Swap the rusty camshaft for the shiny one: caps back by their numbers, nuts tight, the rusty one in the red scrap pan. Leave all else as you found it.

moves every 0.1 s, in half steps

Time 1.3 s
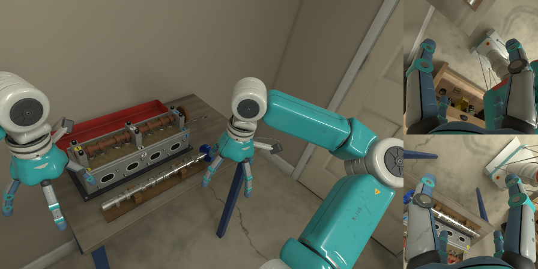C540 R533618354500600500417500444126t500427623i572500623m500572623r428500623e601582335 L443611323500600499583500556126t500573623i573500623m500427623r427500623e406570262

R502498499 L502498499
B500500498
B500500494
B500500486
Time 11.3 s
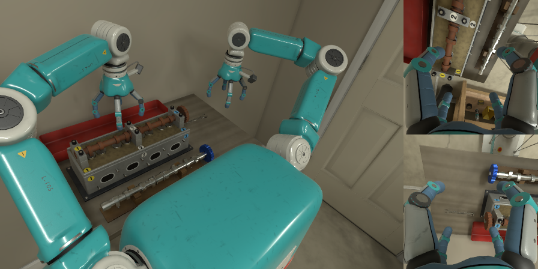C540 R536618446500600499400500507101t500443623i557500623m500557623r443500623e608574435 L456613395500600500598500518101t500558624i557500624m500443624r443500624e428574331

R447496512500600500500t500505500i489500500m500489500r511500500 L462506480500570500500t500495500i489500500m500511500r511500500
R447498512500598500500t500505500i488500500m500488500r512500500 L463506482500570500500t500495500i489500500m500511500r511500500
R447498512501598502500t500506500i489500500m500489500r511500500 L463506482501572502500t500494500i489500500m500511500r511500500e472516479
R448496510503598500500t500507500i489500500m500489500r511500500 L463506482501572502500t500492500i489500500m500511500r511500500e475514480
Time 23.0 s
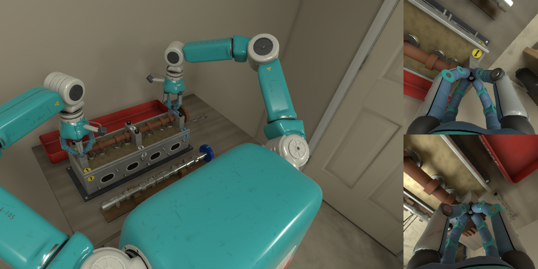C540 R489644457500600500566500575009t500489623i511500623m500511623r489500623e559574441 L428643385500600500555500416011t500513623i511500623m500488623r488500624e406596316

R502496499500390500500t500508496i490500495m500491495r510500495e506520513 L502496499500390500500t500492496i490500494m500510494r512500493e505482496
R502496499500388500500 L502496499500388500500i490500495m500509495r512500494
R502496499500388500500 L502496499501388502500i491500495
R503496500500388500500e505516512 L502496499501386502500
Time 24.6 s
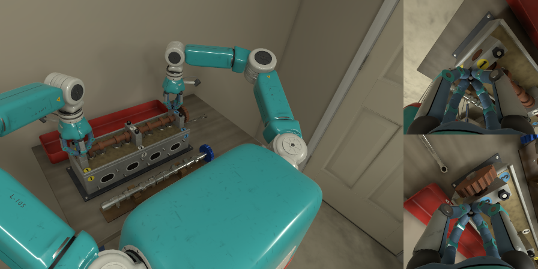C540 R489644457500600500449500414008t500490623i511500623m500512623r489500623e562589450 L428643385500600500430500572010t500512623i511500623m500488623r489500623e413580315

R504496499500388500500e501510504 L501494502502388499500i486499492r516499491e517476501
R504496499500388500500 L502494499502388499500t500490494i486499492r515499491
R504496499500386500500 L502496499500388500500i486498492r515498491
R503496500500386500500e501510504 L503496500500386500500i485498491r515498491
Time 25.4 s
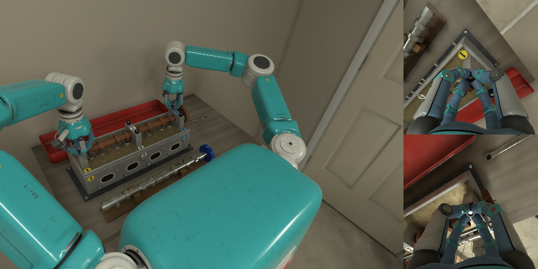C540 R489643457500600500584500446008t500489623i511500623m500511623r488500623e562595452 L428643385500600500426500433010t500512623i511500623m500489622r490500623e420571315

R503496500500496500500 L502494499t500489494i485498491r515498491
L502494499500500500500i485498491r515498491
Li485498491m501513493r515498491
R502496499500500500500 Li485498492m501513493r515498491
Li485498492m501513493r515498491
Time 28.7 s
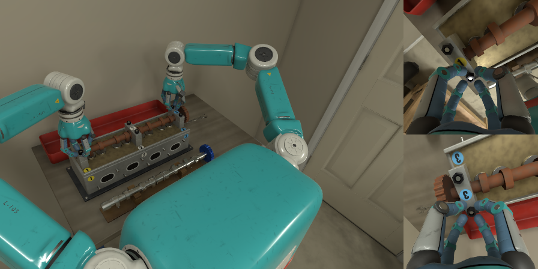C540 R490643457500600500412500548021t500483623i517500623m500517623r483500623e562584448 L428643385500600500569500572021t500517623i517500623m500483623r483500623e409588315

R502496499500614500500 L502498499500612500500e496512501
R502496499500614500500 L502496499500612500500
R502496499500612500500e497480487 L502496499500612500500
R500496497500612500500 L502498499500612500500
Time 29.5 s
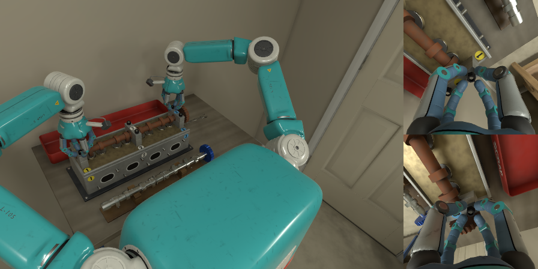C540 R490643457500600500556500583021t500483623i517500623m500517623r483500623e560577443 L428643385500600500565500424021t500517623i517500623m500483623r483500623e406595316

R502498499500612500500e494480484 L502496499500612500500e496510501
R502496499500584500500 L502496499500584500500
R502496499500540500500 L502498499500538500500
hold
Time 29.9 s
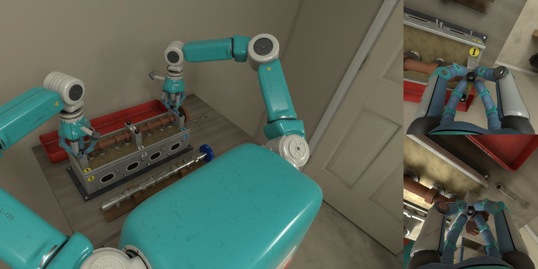C540 R490643457500600500589500546021t500483623i517500623m500517623r483500623e559574441 L428643385500600500522500402021t500517623i517500623m500483623r483500623e406597317

L502498499
L500496497500500500500
hold
Rt500505500i495500500m500495500r506500500 Lt500495500i495500500m500504500r505500500
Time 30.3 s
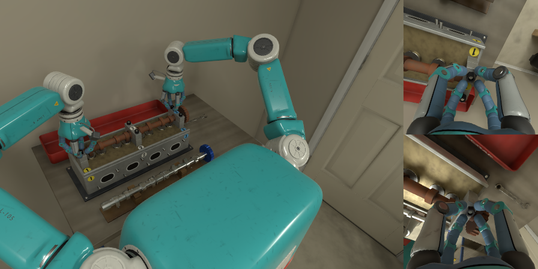C540 R490643457500600499589500546021t500483623i517500623m500517623r483500623e559574441 L428643385500600500522500402021t500517623i517500623m500483623r483500623e406597316

R500496497500498500500 L502498499500498500500
R500496497503496500500t500506500i495500500m500495500r506500500 L503498497500496500500t500495500i495500500m500504500r506500500
R500496497503494500500t500506500i495500500m500495500r506500500 L503498497500494500500t500497500i494500500m500505500r506500500
R502498499500488500500t500502500i499500500m500495500r501500499 L502496499500490500500t500500499i495500500r506500500
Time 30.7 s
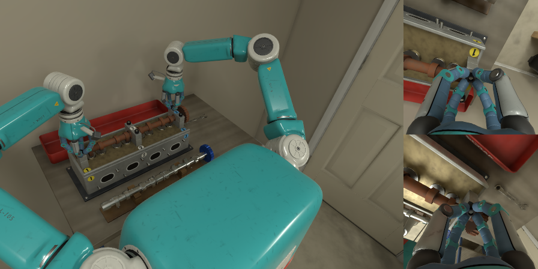C540 R489643457500600501587500550011t500488624i513500624m500513624r488500625e559573440 L428643385500600500525500403013t500513624i512500624m500487623r488500624e406597316

R502498499500474500500t500503498i496500498m500496498r505500497 L502496499500474500500t500499500i498500500m500501500r502500499
R502498499500452500500t500506496i490500494m500491494r511500494 L502498499500452500500t500494498i493500496m500506497r508500496
R502498499500422500500t500510494i485500491m500486491r516500491 L500498497500422500500t500490496i488500493m500511494r513500492
R502496499500400500500t500511494i484500491m500485491r517500491e505516512 L502498499501400502500t500489494i485500490m500515491r517500490
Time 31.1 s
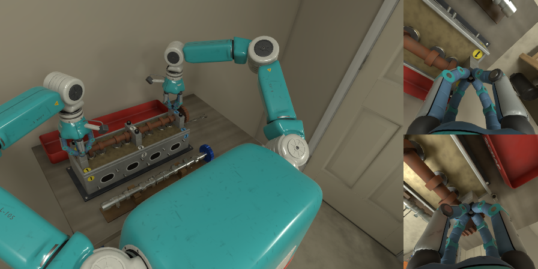C540 R489643457500600500557500582009t500489623i512500623m500511623r489500623e560576443 L428643385500600500564500424011t500512623i511500623m500488623r489500624e406596316

R502496499500390500500 L502496499501390502500t500491495i487500492m500513493r514500492e506482498
R502496499500388500500 L500496497500388500500t500493496i489500494m500510494r512500493
R502496499500388500500 L502496499500386500500i490500495m500510495r511500494
R502496499500388500500e503516510 L502496499500386500500e507480496
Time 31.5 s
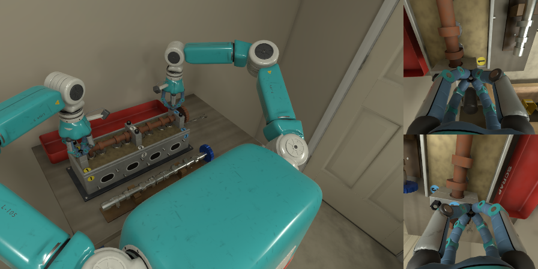C540 R489643457500600500478500597008t500490623i512500623m500511623r489500623e561580445 L428643385500600499600500496010t500512623i511500623m500488623r489500623e407593316

R502496499500388500500 L502496499502388499500
R502496499500388500500 L500496497503388500500
R502496499500386500500e502514509 L502496499500388500500
R502494499500386500500 L502496499500388500500
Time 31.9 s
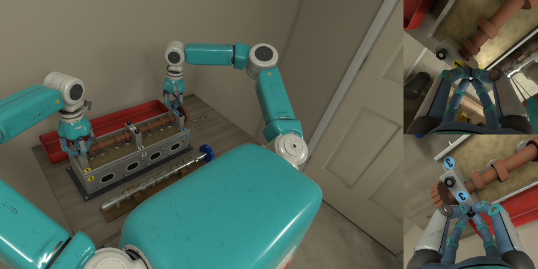C540 R489643457500600500413500549008t500490623i512500623m500511623r489500623e562584447 L428643385500600499570500571010t500512623i511500623m500488623r489500623e409589315

R502496499500388500500 L502496499500386500500
R502496499500388500500e501514507 L502496499500386500500e510478497
R502496499500388500500 L502494499501388502500
R502496499500388500500 L502496499501388502500
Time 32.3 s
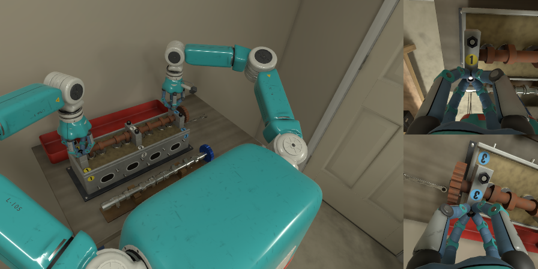C540 R489643457500600500405500468008t500490623i512500623m500511623r489500623e562587449 L428643385500600500494500600010t500512623i511500623m500488623r489500623e411585315

R502496499500386500500e500512506 L502496499502388499500
R502496499500386500500 L502494499502388499500
R502496499500388500500 L502494499500386500500i489500493m500511494e516474500
R502496499500388500500 L502496499500386500500
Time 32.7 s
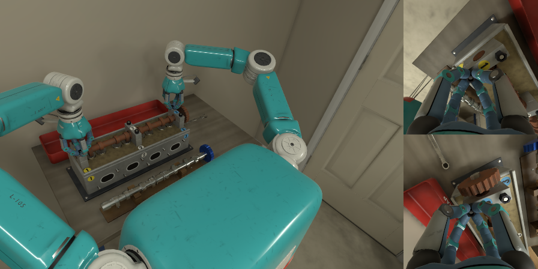C540 R489643457500600500460500408008t500490623i512500623m500511623r489500623e562590450 L428643385500600500422500562010t500512623i511500623m500488623r489500623e413580314

R503496497500388500500e500514506 L502496499500388500500
R503496497500386500500 L502494499500388500500t500492496i488500494r513500493
R503496497500386500500e503508503 L503494500500388500500t500493497i490500495m500510495r511500494
R503496497500388500500 L502494499501388502500t500492496i489500494m500512494r513500493
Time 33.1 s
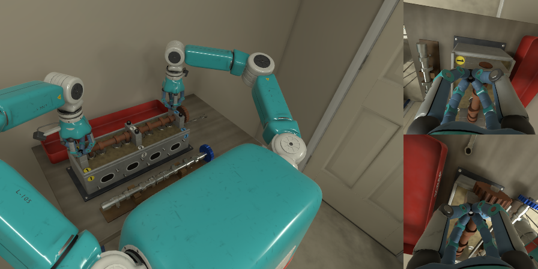C540 R489643457500600500541500409008t500490623i511500623m500511623r489500624e562593452 L428643385500600500401500484010t500512623i511500623m500488623r489500623e416576314

R503496497500388500500 L502494499501386502500t500491495i486500492m500513492r514500492
R504496499500398500500e501510504 L502494499500398500500m500514492e521476503
R504496499500438500500 L502494499502438499500t500490495i485500492r515500492
R504496499500478500500
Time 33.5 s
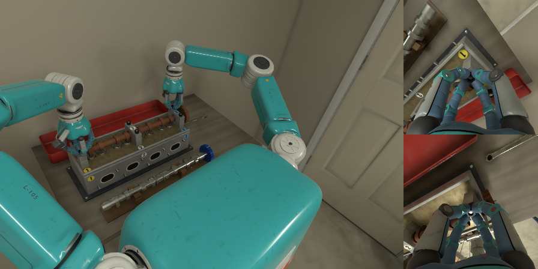C540 R489643457500600500585500447008t500489623i511500623m500511623r489500624e562595452 L428643385500600500427500432010t500511623i511500623m500488622r489500623e420571315

hold
hold
R503496500500504500500t500507497i490500495m500490495r512500494 L502494499500502500500t500493496i489500494m500510495r511500494
Rt500502499i497500499m500497499r504500499 L502496499500504500500t500498499i497500499m500503499r503500499
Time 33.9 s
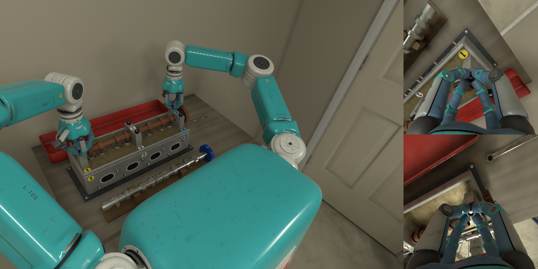C540 R489643457500600500585500447009t500489623i512500623m500511623r489500624e562595452 L428643385500600500426500432010t500512623i511500623m500488623r489500623e420571315

R504496499500506500500t500499500i501500500m500501500r499500500 L502496499500506500500t500501500i501500500m500499500r499500500
R503496500500510500500t500498500i502500500m500502500r498500500 L502496499500508500500t500502500i502500500m500498500r498500500
R503496500502526499500t500497499i503500499m500503499r497500499 L502496499498524501500t500503499i503500499m500497499r497500499
R502498499502546499500t500496499i505500499m500505499r495500499 L502496499498546501500t500504499i504500499m500496499r496500499
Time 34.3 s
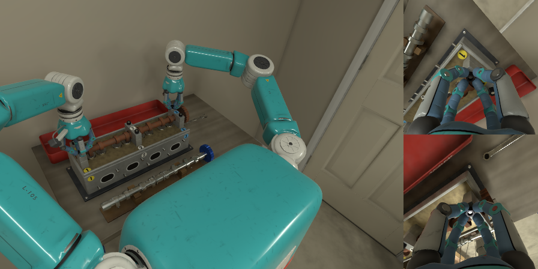C540 R490643457501600500577500436015t500486623i514500623m500514623r485500624e562595452 L428642385500600500418500443016t500514623i514500623m500485623r487500623e419572315

R500498497501576502500t500496499i504500500m500504500e500490497 L502498499500574500500t500503500m500497500
R500498497501600502500t500497500 L502498499500598500500m500499500r496500500
R502496499500610500500r499500500 L502498499500610500500m500500501
R502498499498612501500e500486494 L502498499500612500500
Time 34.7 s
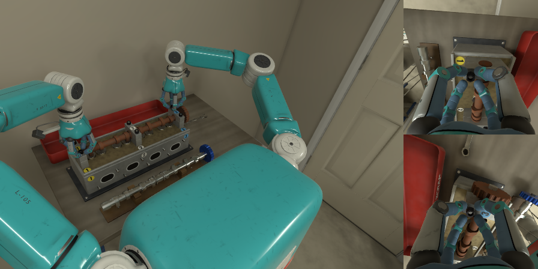C540 R489643457500600500514500401021t500483623i517500623m500517623r482500623e562593452 L428642385500600500401500512020t500517623i516500623m500483623r483500623e416576314

R502496499500612500500 L502498499500612500500
R503494497500612500500 L502498496498612501500m500499500
R500496497500612500500e500486494 L500496497500612503500e490516501
R500498500500612500500 L502498499500612500500
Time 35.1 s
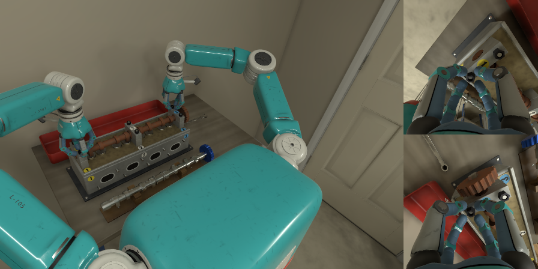C540 R489643457500600500436500423021t500483623i517500623m500517623r482500623e562590450 L428642385500600500442500582021t500517623i517500623m500483623r482500623e413581314

R502496499500612500500 L502498499500612500500
R500498497500612500500e499484493 L502498499500612500500
R502496499500614500500 L502496499500614500500
R502496499500614500500 L502496499500614500500
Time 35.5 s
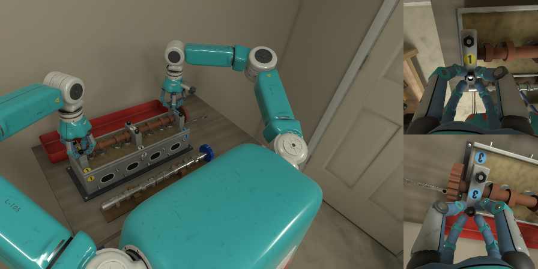C540 R489643457500600499400500496021t500483623i517500623m500517623r482500623e562587449 L428642385500600500522500598021t500517623i517500623m500482623r482500623e410586315

R502498499500612500500e498484491 L502498499500612500500e494514502
R502498499500612500500 L502498499498612501500
R500496497501612502500 L502496499500612500500
R502496499500612500500e497482490 L502498499500612500500
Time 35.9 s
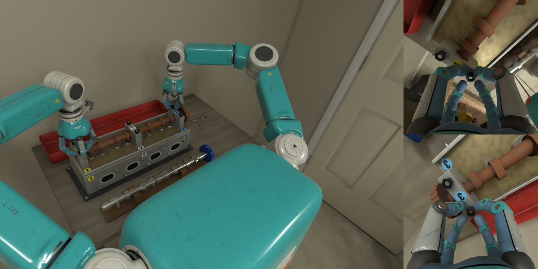C540 R489643457500600500429500571021t500483623i517500623m500517623r482500623e562584447 L428642385500600500587500550021t500517623i517500623m500482623r482500623e408589315

R502498499500612500500 L502498499500612500500
R502496499500614500500 L502498499500614500500
R503496497500614500500e495482488 L502496499500614500500e496512501
R502496499500612500500 L502496499500612500500
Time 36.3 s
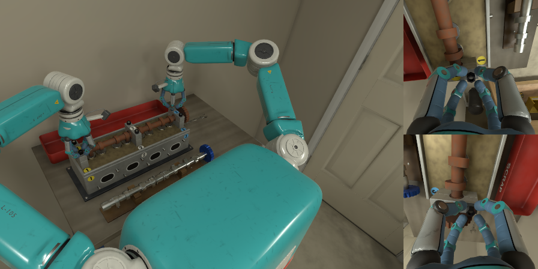C540 R490643457500600500506500600021t500483623i517500623m500517623r482500623e561580445 L428642385500600500595500468021t500517623i517500623m500482623r482500623e407593316

R500496497500612500500e494480487 L502496496500612500500
R502498499500612500500 L502498499498614501500
R502498499500612500500e494478484 L502498499500614503500
R502498499500606500500 L502498499500604500500
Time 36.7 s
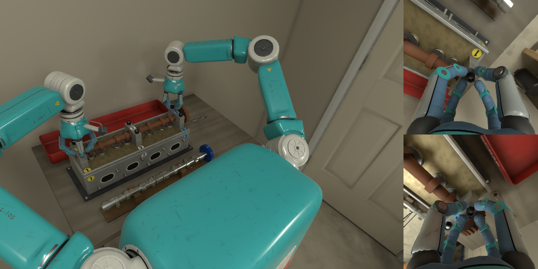C540 R490643457500600500577500563021t500483623i517500623m500517623r482500623e560575442 L428643385500600500541500409021t500517623i517500623m500482623r482500623e406596316

R500496497500566500500 L502496499500566500500
R500496497500524500500 L502498499
L502498499500504500500
hold
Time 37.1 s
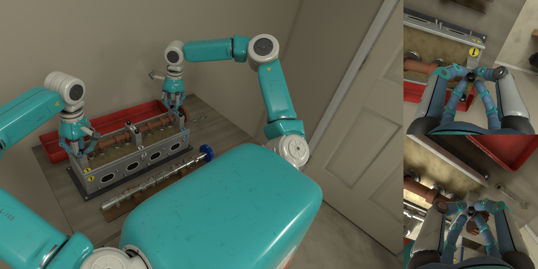C540 R489643457500600499588500547021t500483623i517500623m500517623r482500623e559574441 L428643385500600500522500402021t500517623i517500623m500482623r482500623e406598317

hold
R502498499502498499500t500504500i497500500m500497500r505500499 L502496499500498500500t500496500i497500500m500504500r504500500
R503498500502496499500i496500500m500496500r505500499 L502496499500496500500t500495500i496500500m500505500r505500500
R502496499501494502500t500505500m500496500r505500500 L502496499500494500500t500495500m500505500
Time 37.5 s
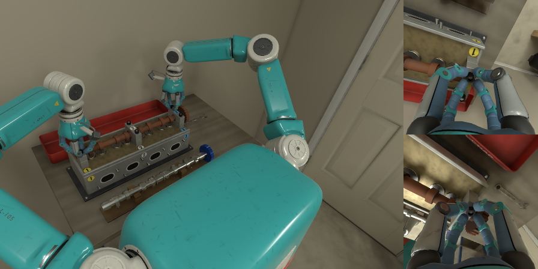C540 R489643457500600500587500548016t500486623i515500623m500515623r486500623e559574441 L428642385500600500524500403015t500513623i514500623m500485623r485500623e406598317

R502496499501490502500t500505500i496500500m500495500r504500500 L502498499500490500500t500495500i496500500m500505500r505500500
R502498499500476500500t500504500i496500500m500495500r504500500 L502498499500476500500t500499500i496500500m500505500r505500500
R502498499500456500500t500499500i495500500m500495500r501500500 L500498500500456500500i496500500m500501499r505500500
R502498499500426500500t500502499i497500499m500497499r503500499e505512509 L500498500500426500500t500497498i498500499m500504498r503500498e503486497
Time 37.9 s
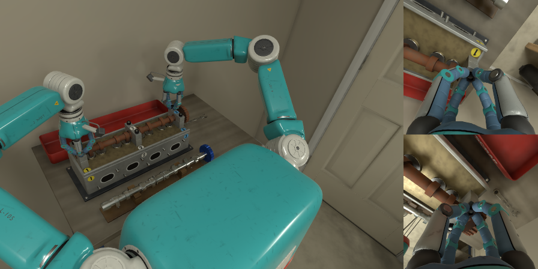C540 R489643457500600501573500569011t500487624i513500624m500512624r487500624e560575442 L428643385500600500547500412012t500513624i512500624m500487624r488500624e406597317

R502498499500400500500t500506497i492500495m500492495r509500495 L502498499500400500500t500492496i492500495m500509495r508500495
R502498499500390500500t500510495i487500492m500488492r514500492 L502496499501390502500t500488494i487500492m500514493r513500492
R502496499500388500500t500507496i489500494m500490494r511500494e503518513 L502496499501388502500t500488494i485500491m500515492r515500491
R502496499500388500500i490500495 L502496499503388500500
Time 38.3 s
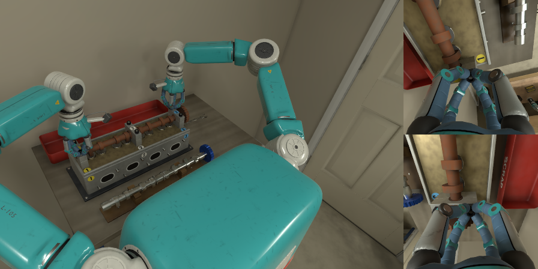C540 R489643457500600500500500600009t500489623i512500623m500511623r489500623e561579445 L428643385500600500596500473009t500511623i511500622m500489623r489500623e407594316

R502496499500388500500 L502496499502386499500e506480495
R502496499500388500500t500507497m500490495 L500494500500386500500
R502494499500386500500e501512507 L500494500500388500500
R502496499500386500500i489500494m500489494 L502494499503388500500
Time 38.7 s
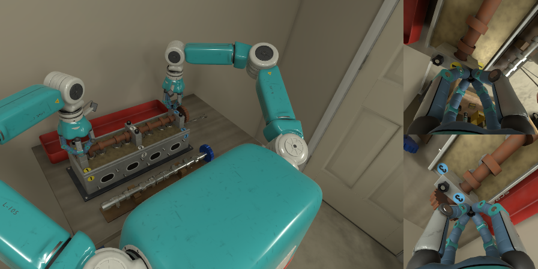C540 R489643457500600500426500567009t500489623i512500623m500511623r489500623e561583447 L428643385500600499584500554009t500511623i511500622m500489623r489500623e408590315

R502496499500388500500t500508496r511500494 L502494499503388500500
R502496499500388500500i488500494m500488494e501514507 L502494499500386500500
R502496499500388500500r512500494 L500494500500386500500
R502496499500388500500i488500493m500488493 L502494499500388500500e511476498
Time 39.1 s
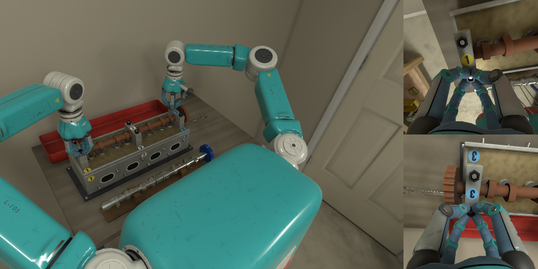C540 R489643457500600499400500490009t500489623i512500623m500511623r489500623e562586449 L428643385500600500516500599009t500511623i511500622m500489623r489500623e410587315

R502496499500388500500m500487493 L502494499500388500500
R502496499500386500500t500508495i487500493e500512506 L502494499501388502500
R502496499500386500500t500509495r513500493 L502494499501386502500
R502496499501388502500m500486492 L502494499500386500500
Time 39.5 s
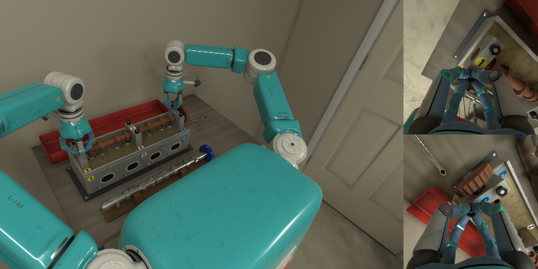C540 R489643457500600499441500420009t500490623i512500623m500511623r489500623e562589450 L428643385500600500438500578009t500511623i511500622m500489623r489500623e412582314

R502494499501388502500i487500493e501510504 L502494499502388499500
R503496497502386499500 L502494499502388499500e516476500
R503496497502388499500i486500492r514500492 L502494499500388500500
R503496500500388500500 L502494499500388500500
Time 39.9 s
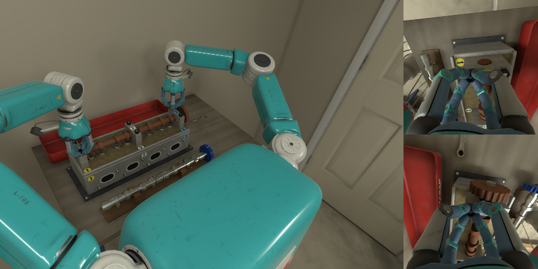C540 R489643457500600500520500402008t500489623i511500622m500511623r489500623e562592451 L428643385500600500400500507009t500511623i511500622m500489623r489500623e415577314

R503496500500386500500e501512504 L502494499500388500500
R503496500500386500500 L502494499500388500500
R504496499500396500500 L502494499500394500500e521474503
R503496500500434500500 L502494499500434500500
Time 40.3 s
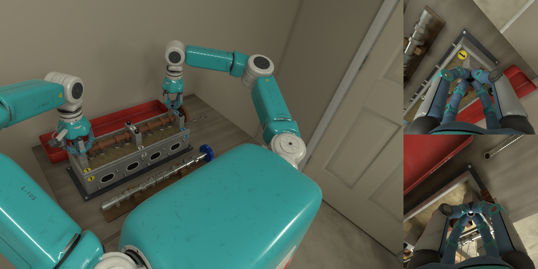C540 R489643457500600500583500444009t500489623i511500622m500511623r489500623e562595452 L428643385500600500424500435009t500511623i511500622m500489623r489500623e419572315

L502494499500476500500
hold
Li486501492r514501492
Li486501492r514501492
Li486501492r514501492
Li486501492m501514493r514501492
L502492499i486501492m501514493r514501492
Li486501492m501514492r514501492
Li486501492m501514492r514501492
Li485501492m501514492r514502492
Li485502492m501514492r514502492
Rt500505498i493500497m500493497r507500497 Lt500495497i492501496m500507496r507501496
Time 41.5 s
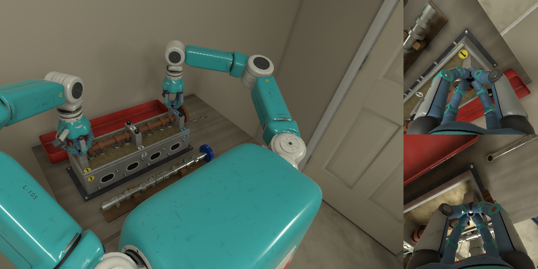C540 R489643457500600500585500448009t500489623i511500622m500511623r489500623e562595452 L428642385500600500427500432009t500511623i511500623m500489623r489500623e419572315

R503496500500504500500t500499500i499500500m500499500r501500500 L502492499501502502500t500499500i500500499m500501500r501500500
R503496500500506500500t500498500i501500500m500501500r499500500 L502492499501504502500t500502500i501500500m500499500r499500500
R503496500500508500500t500497500i503500500m500503500r498500500 L502494499500506500500t500503500i502500500m500497500r497500500
R502496499500514500500t500497499i504500499m500504499r497500499 L502496499500514500500t500504499i503500499m500496499r496500499
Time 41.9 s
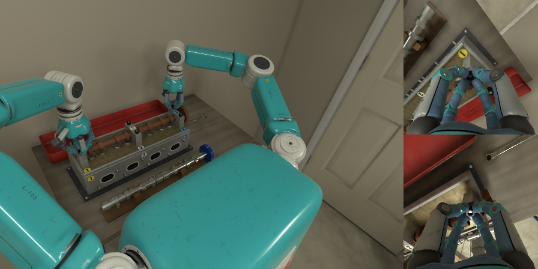C540 R489643457500600500583500444014t500486623i513500623m500513623r486500624e562595452 L428642385500600500424500435014t500514624i514500623m500486624r487500623e419571315

R502498499500526500500r497500499 L502498499500530500500i504500500r496500500
R502498499500548500500t500498500i502500500 L502500499498554501500i503500500m500497500r497500500
R502496499500574500500e502488496 L502500499498582501500t500502500i501500500
R500496497500592500500t500499500 L502498499500600500500r499500500
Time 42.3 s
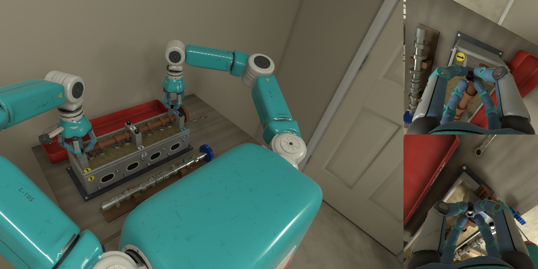C540 R490643457500600500552500415019t500484623i516500623m500516622r483500623e562594452 L428642385500600500403500477020t500517623i517500623m500483623r484500623e417574315

R500496497500598500500t500499500i501500500 L502496496500606500500i501500500
R502498499500600500500m500501500e500486494 L500498497500606500500
R502498499500600500500i501500501m500501501 L502498499498606501500r499500500
R502496499502598499500 L502498499498606501500
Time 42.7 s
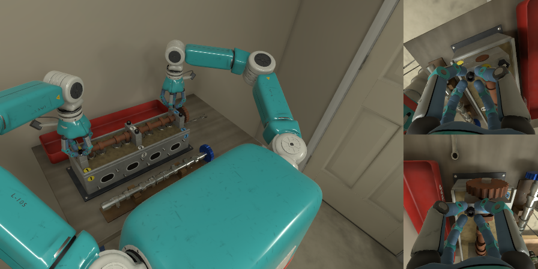C540 R489643457500600500481500402020t500483623i517500623m500517623r483500623e562591451 L428642385500600500415500553021t500517623i517500623m500483623r483500623e414579314

R502496499500598500500 L502496499500606500500e490516501
R502496499501600502500 L502498499500606500500
R502496499500600500500e502484493 L502498499500608500500
R502498499500600500500 L502498499500608500500
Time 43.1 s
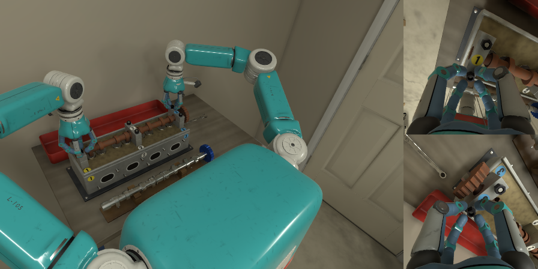C540 R490643457500600500420500440021t500483623i517500624m500517623r483500623e562589450 L428642385500600500479500598021t500517623i518500623m500483623r483500623e411583315

R500496497500600500500 L500496497500606500500
R502498499500598500500 L500496497500606500500
R502496499500598500500e499484493 L502496499500606500500e494514502
R500496497500600500500 L502498499500606500500
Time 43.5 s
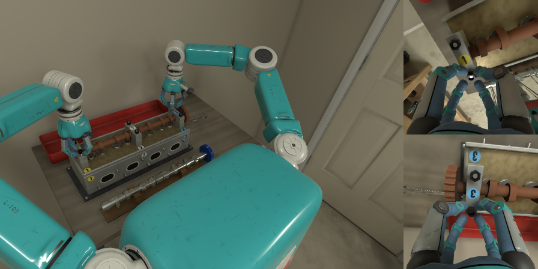C540 R489643457500600500400500509021t500483623i517500624m500517623r483500623e562586449 L428642385501600500554500584021t500517623i518500623m500483623r483500623e409587315

R500496497500600500500 L502498499501606502500
R502498499500598500500e499486493 L502498499498606501500
R502498499500598500500 L502496499498608501500
R502496499500600500500 L502498499500608500500
